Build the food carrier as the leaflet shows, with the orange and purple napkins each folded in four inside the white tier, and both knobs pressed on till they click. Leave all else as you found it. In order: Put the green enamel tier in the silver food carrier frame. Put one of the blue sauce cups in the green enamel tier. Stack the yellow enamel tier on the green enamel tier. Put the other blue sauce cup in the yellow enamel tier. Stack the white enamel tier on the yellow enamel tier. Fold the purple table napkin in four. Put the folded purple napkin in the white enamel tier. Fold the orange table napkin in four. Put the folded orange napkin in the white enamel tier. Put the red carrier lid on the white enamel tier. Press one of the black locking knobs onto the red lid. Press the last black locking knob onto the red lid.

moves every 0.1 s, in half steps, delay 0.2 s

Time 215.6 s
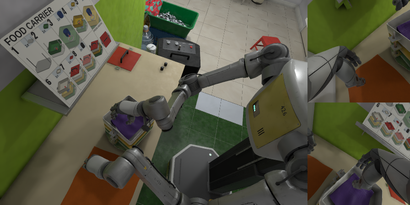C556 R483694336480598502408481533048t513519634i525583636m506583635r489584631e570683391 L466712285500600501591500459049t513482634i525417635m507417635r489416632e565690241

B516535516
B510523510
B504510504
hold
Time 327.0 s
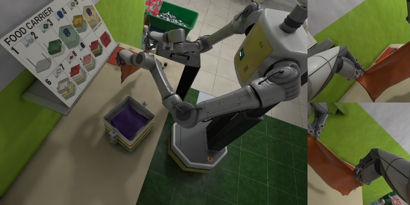C556 R516701485470594515415466541000t517539634i525553635m507554636r489551631e618702510 L480701444474594523570534438000t517458634i525451634m506447636r489449632e559669342

Rt502517494 Lt502483493
Rt502517494 Lt502483494
Rt502517494 Lt502483494
Rt502517494 Lt502483494
R507514495t502517494 L507516495t502483494
R512538486t502517494 L515540490t502483493
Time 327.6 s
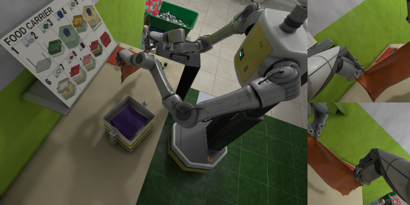C556 R516701485470594515415466541000t517539634i525553635m507554636r489551631e618702510 L480701444474594523570534438000t517458634i525451634m506447636r489449632e559669342

R523550476t502517494 L527550481t502483493
R534550469t502517494e535518488 L535548472t502483493
R541542461t502517494e536516486 L542542464t502483494
R546536460t502517494e534518480 L546536460t502482494
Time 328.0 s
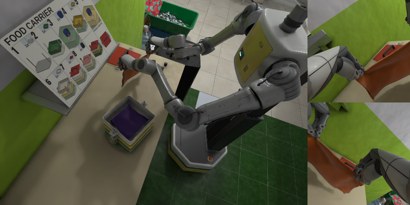C556 R520711480470594515416466541000t517539634i525553635m507554636r489551631e625706507 L484711440474594522570534438000t517458634i525450634m506447636r489449632e564676339

R549532459t502517494e535518479 L549532459t502482494
R548532456t502517494e536516477 L550532457t502483493
R548530456t502517494e536514477 L550532457t502483493
R550530457t502517494e536514477 L550532457t502483493
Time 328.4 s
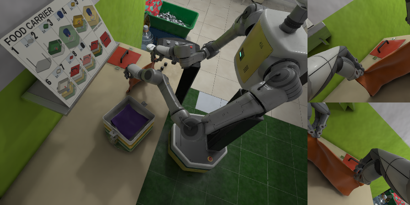C556 R530718471469594515416466541000t517539634i525553635m507554636r489551631e634710503 L495718431474594523570535438000t517458634i525450634m506447636r489449632e573683329

R551532455t502517494e536514477 L551532455t502483493
R551532455t502517494e536510477 L551530455t502483494
R549534459t502517494e536510477 L548532456t502483494
R548534461t502517494e535508479 L545536461t502483494
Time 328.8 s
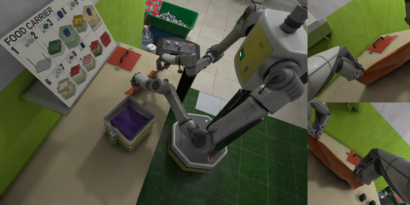C556 R541726462469594515416466541000t517539634i525553635m507554636r489551631e643712498 L506725421474594523570535438000t517458634i525450634m506447636r489449632e584689320

R544536463t502517494e533506482 L543538465t502483493
R541538466t502517494e531504483 L542538467t502483493
R537540468t502517494e527504485 L539540469t502483493
R535540472t502517494e524504486 L535540472t502483494
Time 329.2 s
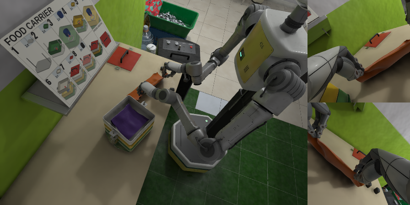C556 R551734453470594515416466541000t517539634i525553635m507554636r489551631e651714493 L515734413474594523570535438000t517458634i525450634m506447636r489449632e595693313

R532538477t502517494e523502488 L531538474t502483494
R529538478t502517494e519502490 L527538477t502483494
R523534481t502517494e514500492 L523534481t502483494
R517526487t502517494e511500493 L517526487t502483493
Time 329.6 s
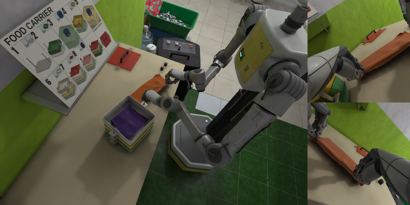C556 R558744446470594515416466541000t517539634i525553635m507554636r489551631e656715491 L523744406474594523570534438000t517458634i525450634m506447636r489449632e604696309

R511516493t502517494e505500496 L511516493t502483493
Rt502517494 L505506499t502483493
Rt502517494 Lt502483494
Rt502517494 Lt502483494
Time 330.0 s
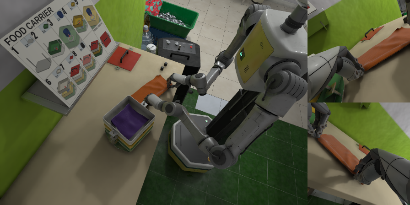C556 R560747445470594515416466541000t517539634i525553635m507554636r489551631e658715490 L524747405474594523570534438000t517457634i525450634m506447636r489449632e608697309

Rt502517494 Lt502483494
Rt502517494 Lt502483493
Rt502517494 Lt502483493
Rt502517494 L501498503t502483493
Rt502517494 Lt502483494
Rt502517494 Lt502483494
Rt502517494 Lt502483494
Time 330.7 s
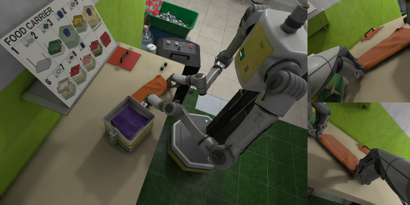C556 R560747445470594515415466541000t517539634i525553635m507554636r489551631e658715490 L524747405474594523570534438000t517457634i525450634m506447636r489449632e607697309

Rt502517494 Lt502483493
Rt502517494i497493497m499493497 Lt502484494i497507497m500507496
Rt501510497i498499499m500499498r500506500 Lt501491497i499500500m500500498r500495500
Rt500500499i500509500m500508499r500509500 Lt499503499i500489501m500491499r500492499
Rt499495500i501513500m500514499r500513500 Lt499509500i500484501m500486500r500488500
Rt499492501i501513501m500513500r500510500 Lt498511501i501483501m500487500r500490500
Rt499494501i500508501r500508500 Lt499507501i500490500m500493500r500491500
Ri500502500m500502500 Li500497500
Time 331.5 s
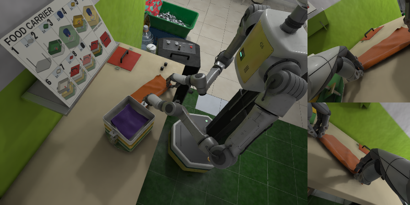C556 R560747445470594515415466541010t516537634i525563635m507564635r489562631e658715490 L524747405474594523570534438009t517462634i525438635m506436636r489439631e607697309

Lr500497500
R502492501t500498500i500501500m500501500r500503500 L503490502t500501500i500499500m500499500r500497500
R502470501t499495500i500505500m500505500r500506500 L503468502t499505500i500495500m500495500r500495500
R499452502500496500500t499492500i500509500m500508500r500509500 L503452502501496498500t499508500i500492500m500492500r500492500
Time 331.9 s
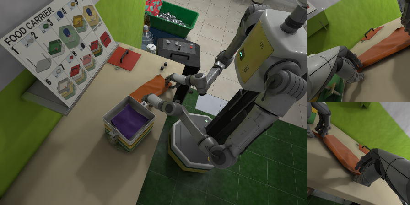C556 R560747445470594515415466541019t516533634i525567635m507568635r489568631e658715490 L524747405474594523570534438018t516467634i525432636m506432635r489432631e607697309

R489452503499484497500t498490500i500511500m500510500r500511500 L506454506502486497500t498510500i500490500m500490500r500490500
R481464505499472495500t498489499i500511500m500510500r500511500 L508464509503478495500t498511500i500489500m500489500r500489500
R479478509498468492500r500507500e466488559 L509478512502474492500e515524530
R477490508498464492500t499496500m500504500 L511490513502472492500e519528539
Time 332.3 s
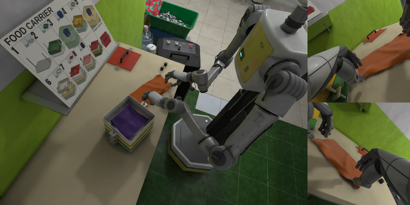C556 R558738445470595512412468534037t514524634i525578635m507578635r489579631e655714494 L525738406474594522575534443036t514475634i525423636m506423635r489422631e608698310

R475496507498464492500 L510496510504472493500
R475496507500464493500 L512498511504472493500
R476494505500464493500 L512496511501470494500
R476494505498464492500 L512494511501470494500
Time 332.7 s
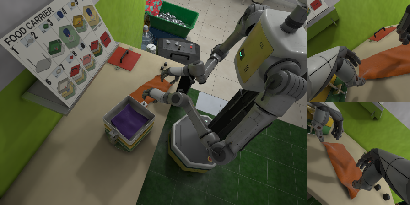C556 R552736446474597504404474509049t513518634i525583635m507583635r489584631e647709508 L527736408476595520587530462049t513481634i525417636m506417635r489417631e613704319

R475494507499462490500 L512496511504472493500
R474496506499464490500 L511496513504472493500
R475496504496464491500e439452562 L511496513502472492500
R474496501498464492500e436446560 L513498514502472492500
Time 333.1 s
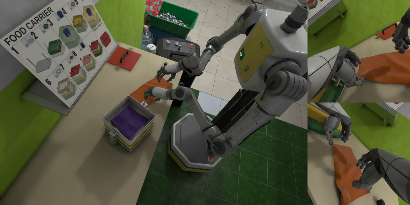C556 R547735447481598498404481482049t513518634i525583635m507583635r489584631e636702521 L529735410477596517595525483049t513481634i525417636m506417635r489417631e619710331

R473500498498464492500 L513502517502472492500e509510553
R471504495499464490500 L514504520502472492500e496504544
R471506490499464490500 L514506520502472492500e484502537
R469506489498462492500 L515508522504472493500e480500535
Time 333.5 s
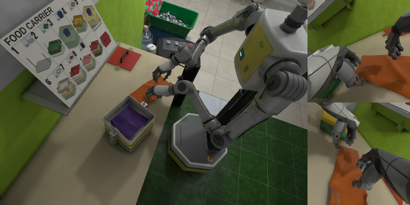C556 R541736447489599492411487456049t513518634i525583635m507583635r489584631e622690532 L532735414480597515598520505049t513481634i525417636m506417635r489417631e621713342

R470506492496462491500 L515506522504472493500e478498534
R470506492497464489500 L515506522502472492500e477496535
R471508490499464490500 L516506521502472492500e482496540
R469508489499464490500 L516506521504472493500e493498549
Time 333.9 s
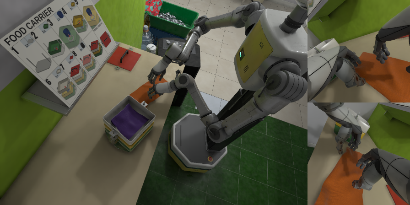C556 R535737445499599489427492433049t513518634i525583635m507583635r489584631e605676536 L535737419482598513595514527049t513481634i525417636m506417635r489417631e617713350

R469506489499464490500 L516508521504472493500e504500558
R470504492500466493500 L514506520502472492500e507500560
R473504491500470493500 L512504519502476492500e501496551
R478504490500476493500 L512504516503480495500e491494532
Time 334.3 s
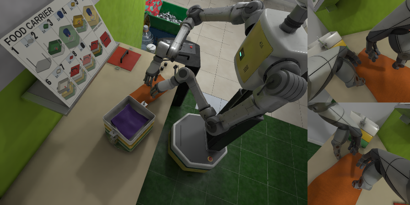C556 R528739443509599489447496415049t513518634i525583635m507583635r489584631e586660533 L538739424485598512588508547049t513481634i525417636m506417635r489417631e618713361

R486500492500482496500 L508502509502486497500e484494516
R494500494499488497500 L505502503501492498500e484494507
L503498502501496498500e489496503
R501498498
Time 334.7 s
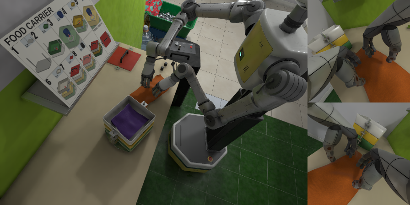C556 R524741442514599491462497407049t513518634i525583635m507583635r489584631e578655528 L539740427487598512581504559049t513481634i525417636m506417635r489417631e616712366

L503498499
hold
hold
hold
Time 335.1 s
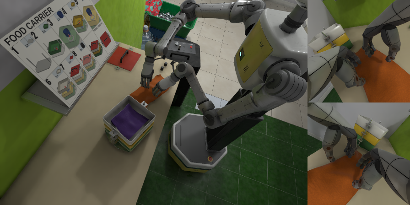C556 R523741442515598490463497407049t513518634i525583635m507583635r489584631e578655527 L540740427488598512580503560049t513481634i525417636m506417635r489417631e615711366

R502498497 L501500494
hold
L502498497
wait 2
R504510498501498498500 L503512499i500501500
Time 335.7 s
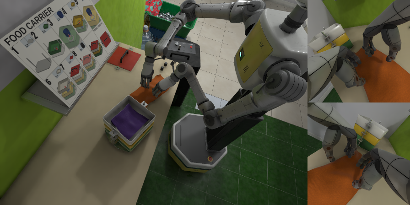C556 R523741441515598490463497407049t513518634i525583635m507583635r489584631e578655527 L540741427488598512580503560049t513481634i525417636m506417635r489417631e615712365

R505522499t499496500i500504500m500504500r500504500 L503524502t500503500i500497500m500497500r500497500
R503528499502498501500 L503528502502498501500t499504500i500496500m500496500r500496500
R501528498 L503528499
R503524499 L501524498
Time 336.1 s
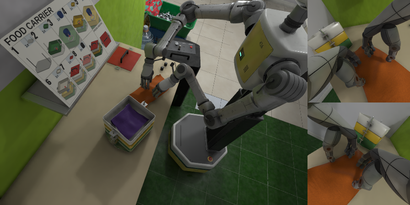C556 R524745442516598491465497407054t513516634i525586635m507586635r489587631e578657526 L540745428487598512580503560053t513484634i525414636m506414635r489414631e617712366

R504516498 L501516498
hold
L502506497
hold
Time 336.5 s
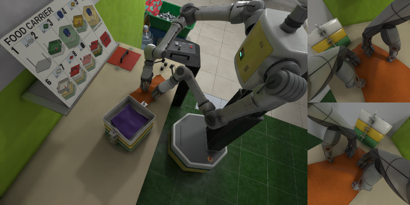C556 R524748442515598492465498407057t513514634i525587635m507587635r489587631e578659524 L540748428487598513580503560055t513484634i525413636m506413635r489413631e617712365

hold
R503506499500500500500
Rt500503500i500498500m500499500r500498500 Lt500498500i500502500m500502500r500502500
Rt501506500i500495500m500496500r500495500 Lt501494500i500505500m500505500r500505500
hold
Ri500495500m500496500r500495500 L499506497t501495500i500505500m500505500r500505500
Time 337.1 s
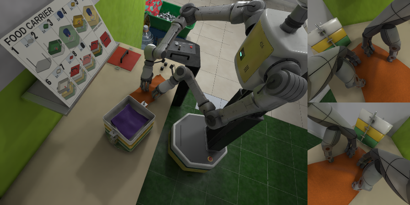C556 R524748442515599492464498407055t513515634i525585635m507586635r489586631e578659524 L540748428487598513580502561053t513484634i525415636m507414635r489415631e617712365

Rt501505500i500496500m499496500r500495500 Lt501496500i500506500m500505500r500505500
Ri500496500m499496500r500495500 Lt501496500i500506500m500505500
Ri500496500m500496500r500495500 Lt501496500i500506500m500505500r500504500
R501506498500500500500t501505500i500496500m500496500r500495500 Lt501495500i500506500m500505500r500504500
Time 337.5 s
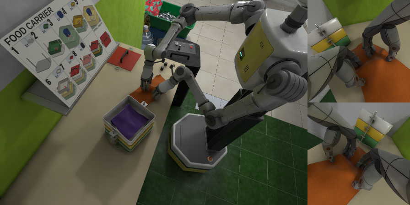C556 R524748442515599492465498406046t513518634i525579635m507582635r489579631e578659524 L540748428487598513580502560044t513481634i525422636m507420635r489421631e617712365

Ri500496500m500496500r500495500 Li500506500m500505500r500504500
R503506499t501505500i500496500m499496500r500495500 L502506497t501495500i500506500m499505500r500504500
Rt501505500i500496500m499496501r500495500 Lt501495500i500506500m499505500r500504500
Rt501505500i500496500m500496501r500495500 Lt501495500i500506500m499505500r500504500
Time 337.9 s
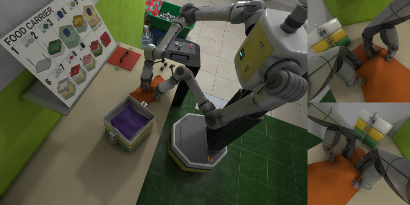C556 R523748441515599493465499406039t514521634i525574635m507578635r489574631e578659524 L540748428487598513580502560034t514477634i525429636m507424635r489426631e617712365

Rt501505500i500496500m500496500r500495500 Lt501495500i500506500m500505500r500504500
Rt501505500i500496500m500495500r500495500 Lt501495500i500506500m500505500r500504500
Rt501505500i500496500r500494500 Lt501495500i500507499m500505500r500504500
Rt501505500i500496500m499496500r500494500 Lt501495500i500507499m499505500r500504500
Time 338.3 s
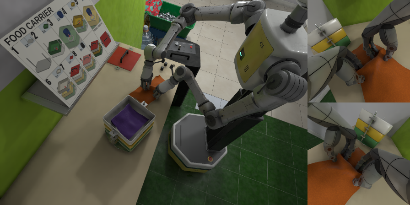C556 R524748441515599492465498406030t515526634i525569635m507575635r489568632e578659524 L540748428487598513580503560024t515473634i525436636m507429635r489431631e617712365

Rt501505500i500496500m499496500r500494500 Lt501495500i499507499m499505500r500504500
Rt501505500i500496500m500496500r499494500 Lt501495500i499506500m500505500r500504500
Rt501505500i500496500m500496500r499494500 Lt501495500i499506500m500505500r500504500
Rt501505500i500495500m500496501r499499499 Lt501494500i500507499m500504500r500504500
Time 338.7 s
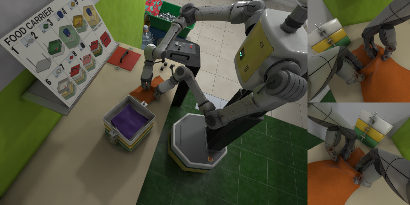C556 R524748441515599492465498406020t515531634i525564635m506569635r489563632e578659524 L540748428487598513580503560014t515468634i525442636m507434635r489436631e617712365

Rt501505500i500495500m500496501 Lt501494500m500505500r500504500
Rt501505500i500495500m500496501r500502500 Lt501493499m500505500r500504500
Rt501505500i500495500m500496500 Lt500498499m500505500r500504500
Rt501505500i500495500m500496501 Lm500505500r500504500
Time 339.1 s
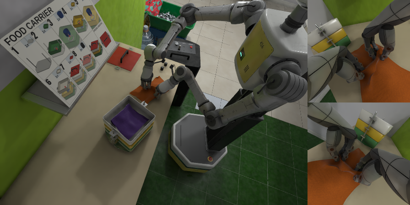C556 R524748441515599492465498406009t516536634i525559636m507564635r488561631e578659524 L540748428487598513580503560007t516466635i526445636m507440635r489441631e617712365

Rt501506500i500494499m500501500 Lm499505500r500505500
Rt501507499i499493498 Lm499505500r500505500
R503506502t501505499i499496499m500499500 Lm500505500r500504500
Rt501511496i497493497m500496499r500499499 Li499501500
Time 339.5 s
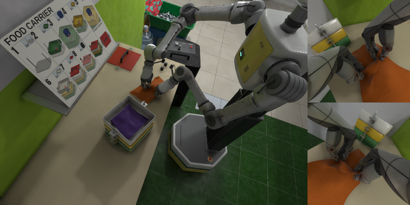C556 R524748441515599492465498406005t517539635i526556636m507563635r489562631e578659524 L540748428487598513580503560005t516466635i526447635m506444635r489446631e617712365

Rt502517494i497489496m499494499r500498499 Lt501493499i498503499m500500499
Rt502519493i497488495m499494498 Lt502485497i497507498m499501499
Rt502518494 Lt502479494i497510496m499503498
Rt502518494 Lt502480493i497511495
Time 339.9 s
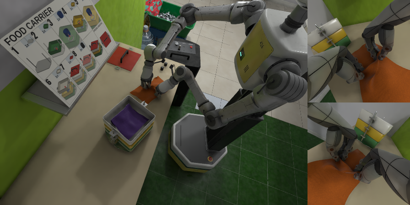C556 R524748441515598492465498406001t517541634i526555636m506560634r489561631e578659524 L540748428487598513580503560002t516464635i525446636m506446635r489448631e617712365

Rt502518494 Lt502481493m500505498
Rt502517494 Lt502482494
R502502501t502517494 L502504497t502482494i497512495
R502490501t502517494 L502492497t502482494
R502474501t502517494 L502476497t502482494
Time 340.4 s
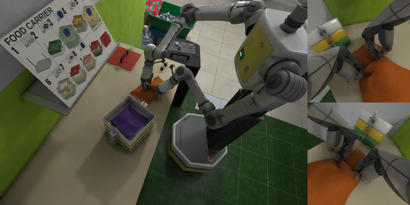C556 R524748441516598492465498406000t517541634i526556636m506560634r489561631e578659524 L540748428487598513580503560000t517462634i525446636m507446635r489448631e617712365

R501462498t502518493 L502462497t501486495i498511496m499504498e488496500
R504456498t502518493 L504456498t501491498i498508497m499503499e486494501
R504456498t502518493 L504456498t500493498i498507497m500502499e487496506
R501458498t502517493 L502458497t501492498i498507498m500503499
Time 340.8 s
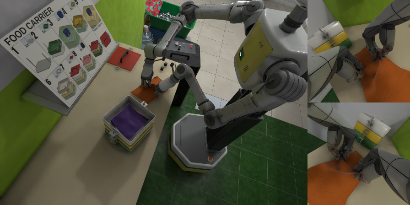C556 R524741442515598492465498407000t517541634i526556636m506560635r489560631e578655527 L540741427487598513580503560000t517462634i526447636m506445635r489448631e616712366

R500468500t502517494 L501468498t501491498
R501478498t502517494 L501478498t501491498
R501488498t502518494 L501488498t501491498
Rt502518494 Lt501491497
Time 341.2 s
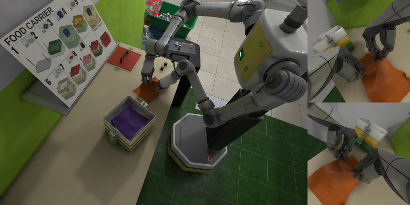C556 R524734442515598492465498407000t517541634i526555636m506560635r489560631e578651529 L540734427487598513580503560000t516462635i526446636m506445636r489448631e615711367

Rt502518494 Lt501491497
R502498497t502518493 Lt501491497
R504494498t502518493 L502494497500502500500t501491497
R504472500499504502500t502518493 L502472497500504500500t501491498
R504448500498508503500t502518493 L500448496501508503500t501491498
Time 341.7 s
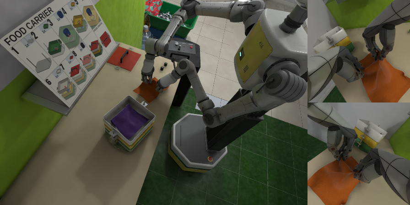C556 R524733442515598492464498407000t517542634i526556636m506560635r489560631e578651529 L540733427487598512580503560000t516462634i526446636m506445636r489448631e614711367

R506428501497510505500t502518493e509462528 L500430496500510504500t501491498e474490497
R508418502497514505500t502518493 L501418494497512505500t501491497e466488499
R510418503496518507500t502518493 L500418493499516506500t501491497e464488495
R510424506494522510500t502518493 L496424491498520508500t501491497
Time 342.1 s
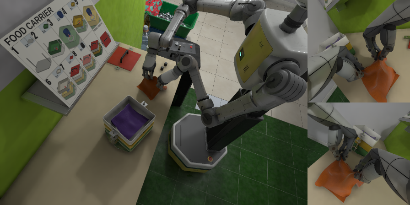C556 R524719442511599489457495410000t517541634i526556636m506560635r489560631e580643536 L539719427485598513584505554000t516462635i526446636m506445636r489448631e610710367

R512442507493526512500t502518493 L493440492497524510500t501492497
R513462505493526512500t502518493 L495460493498524511500t501491497m500504498
R512476503493524512500t502518493 L496476491498522511500t501489497i497509497
R511488502494520510500t502518493 L498486492498518508500t501487496i497509496m500504498
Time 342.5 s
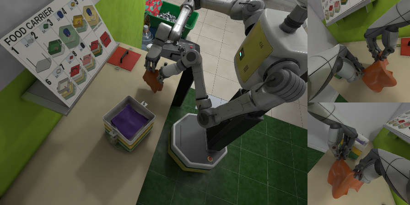C556 R526706444500599484442487420000t517541634i526556636m506560635r489560631e589645544 L538706426481597514591512539000t516462634i526446636m506446636r489448631e604708362

R508496502496516507500t502518493 L499494495500514504500t501489497
R504498500498510503500t502518493 L500498496501508503500t501490497i498507497
R503500499501504503500t502518493 L500498496t501488496
Rt502518493 Lt501486496i498508497m499504498
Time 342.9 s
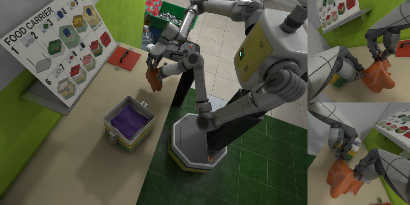C556 R527704444493598481434481428000t517541634i526556636m506560635r489560631e596653545 L537704425478596515594516529000t516463635i525448635m507446635r489448631e603708357

Rt502518493 Lt502484495m499504498
R503498499500500500500t502518493 Lt502482494i497509496m499505497
Rt502518493 Lt502482494i496510496
Rt502518493 Lt501487496i497508497m500504498 B499504499
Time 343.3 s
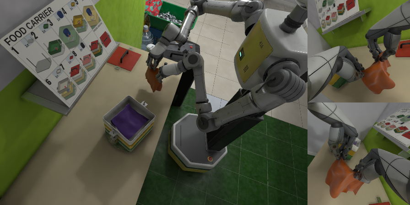C556 R527704444492598481433481428000t517541634i526556636m506560635r489560631e596653545 L537704425478596516594517529000t516462634i526447635m506446635r489448631e603708357

Rt502518493 Lt501491498i498507498m500503499 B498513497
Rt502518493 Lt501491498 B497525494
Rt502518493 Lt501489497i498507497 B495537491
Rt502518493 Lt501486496i497508497m500505498 B493546489
